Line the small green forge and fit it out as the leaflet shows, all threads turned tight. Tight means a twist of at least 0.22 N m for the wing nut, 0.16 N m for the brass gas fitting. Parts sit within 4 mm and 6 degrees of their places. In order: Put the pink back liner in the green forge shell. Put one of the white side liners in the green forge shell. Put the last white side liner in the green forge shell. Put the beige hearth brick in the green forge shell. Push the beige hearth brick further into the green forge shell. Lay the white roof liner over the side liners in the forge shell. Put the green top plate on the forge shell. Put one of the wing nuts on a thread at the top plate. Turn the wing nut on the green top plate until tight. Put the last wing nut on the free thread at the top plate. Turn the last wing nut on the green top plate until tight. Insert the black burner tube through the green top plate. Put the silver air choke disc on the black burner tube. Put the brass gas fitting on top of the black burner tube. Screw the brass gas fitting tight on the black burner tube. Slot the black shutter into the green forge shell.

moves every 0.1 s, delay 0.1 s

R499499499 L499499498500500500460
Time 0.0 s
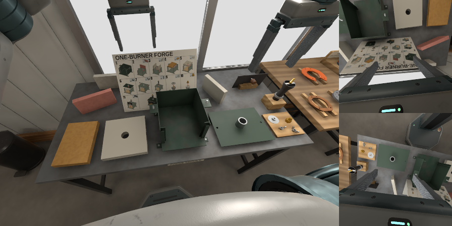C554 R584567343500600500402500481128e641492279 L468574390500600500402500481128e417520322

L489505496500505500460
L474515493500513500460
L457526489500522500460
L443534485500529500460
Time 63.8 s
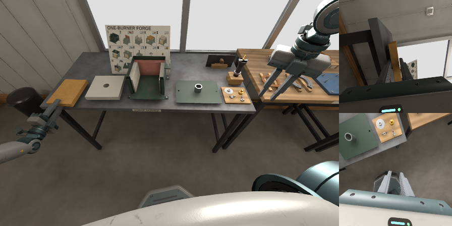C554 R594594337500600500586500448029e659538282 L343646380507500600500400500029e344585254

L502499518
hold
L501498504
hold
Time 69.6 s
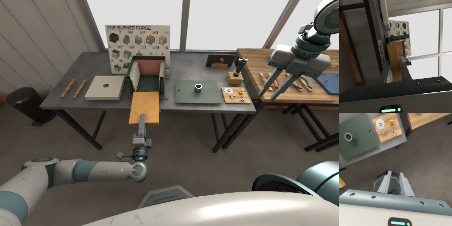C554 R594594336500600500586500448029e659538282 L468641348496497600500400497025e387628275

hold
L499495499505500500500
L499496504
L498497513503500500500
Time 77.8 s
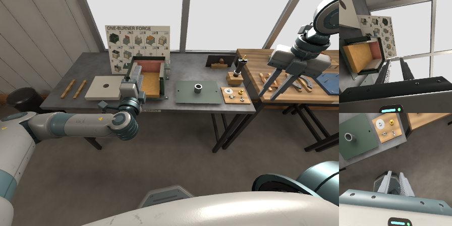C554 R594594337500600500586500448029e658538283 L470587368504500600500400500033e383596303

B536493499
B546491499
B552489499
B555488498
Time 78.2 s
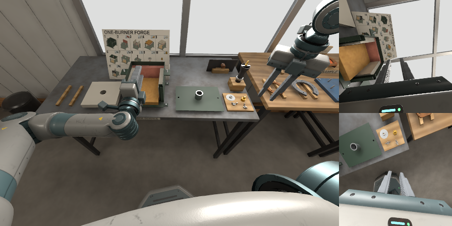C554 R594595337500600500586500448029e659538283 L470588368504500600500400500033e383595302

B555489498
B552490499
B546491499
B537492499
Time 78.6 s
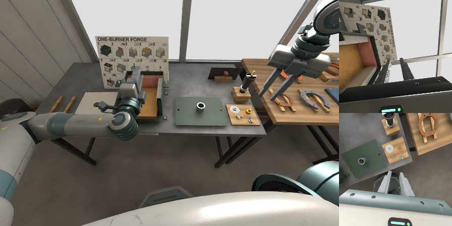C554 R594595336500600500586500448029e659538281 L470588367504500600500400500033e383595301

B526494499
B513497500
hold
hold
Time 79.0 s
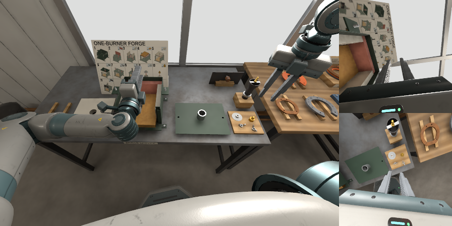C554 R594595336500600500586500448029e658539281 L470587367504500600500400500033e383595300

hold
hold
hold
hold
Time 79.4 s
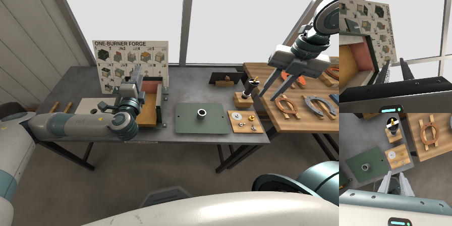C554 R594595337500600500586500448029e658538282 L470587368504500600500400500033e383595301

hold
hold
hold
hold
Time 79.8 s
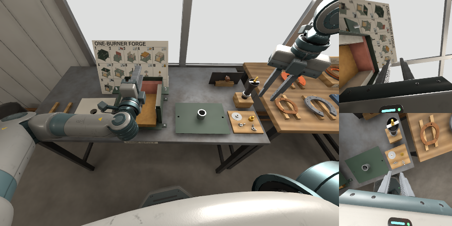C554 R594595337500600500586500448029e658538282 L470587368504500600500400500033e383595302

L495485499490497507540
L489472498480494514540
L477467493471492520540
L463477487466491521528
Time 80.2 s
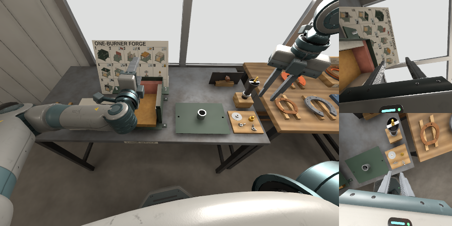C554 R594595337500600500586500448029e659538282 L466581368497518598512402518084e386584308

L452496483463491519500e492439512
L445513481462490516500e479437501
L444528480460490512500e475436493
L446535478459490508500e470439486
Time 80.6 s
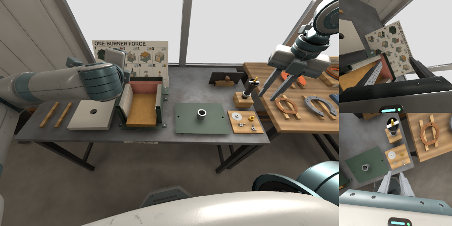C554 R594595337500600500586500448029e659538282 L450583363480555581526423559101e380563310

Re500500500 L450540477458490502500e470447481
L453541476459489497500e470455477
L455542476460489490500e469465472
L458542476461489485500e469486471
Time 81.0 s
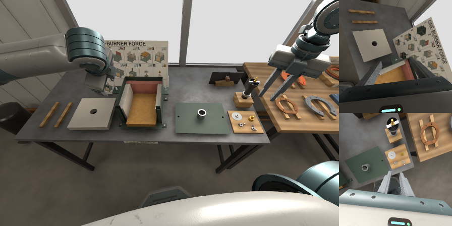C554 R594595336500600500586500448029e658538282 L433597356473586544517460590101e370547303

L462542477464490479500e467508468
L464543479469491476500
L460545482478493479500
L455549483487495485500
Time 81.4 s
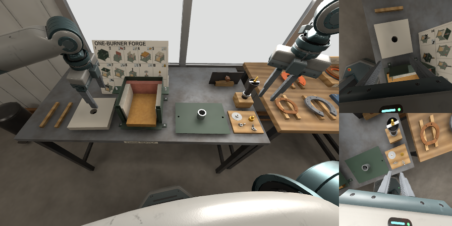C554 R594594336500600500586500448029e659538282 L420611349493600505501495600101e359551292

L452551485494497492500
L452550486498499497500
L457544489
L465536491
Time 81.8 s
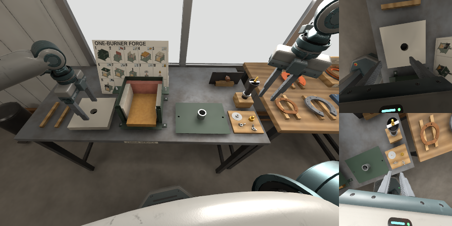C554 R594594337500600500586500448029e659538282 L405628345501600500499500600101e351561279

L478523494
hold
hold
hold
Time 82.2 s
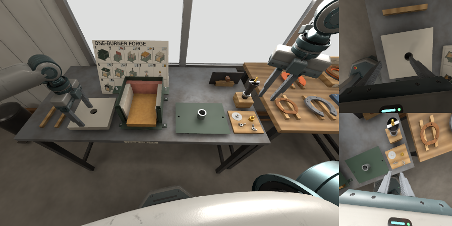C554 R594594337500600500586500448029e659538282 L399634343500600500499500600101e348563275

hold
L500511499
L499522499
L499529499
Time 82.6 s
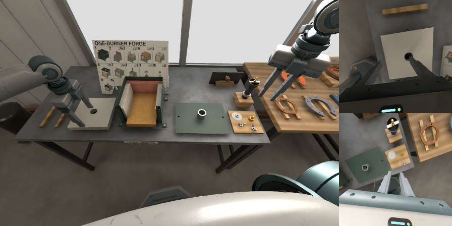C554 R594594337500600500586500448029e659538282 L399637343500600500499500600101e349565275

L499528500
L500526500
L500523499
L500516499
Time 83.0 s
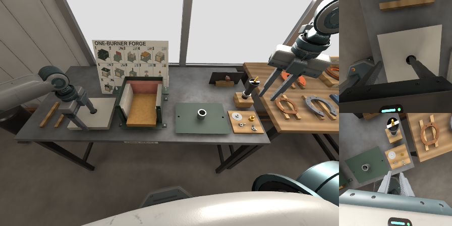C554 R594594337500600500586500448029e659538282 L399647343500600500499500600101e349569275

hold
hold
hold
hold
L500499499500500500460
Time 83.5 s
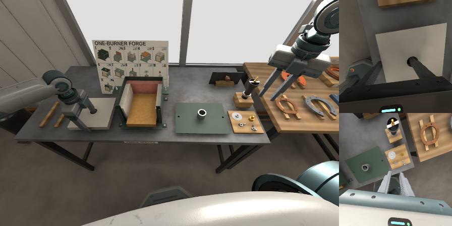C554 R594594337500600500586500448029e659538282 L399649343500600500499500600101e350570275

L499499499500500500460
L500499499500500500460
L500499499500500500490
L500499499500500500490
L500499499500500500490
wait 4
L499495499
L500489499
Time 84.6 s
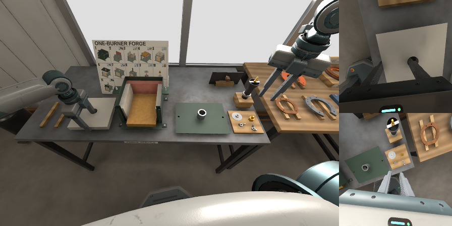C554 R594594337500600500586500448029e659538282 L399649343500600500499500600084e350570275

L500471500
L501451500
L502431500
L504420500
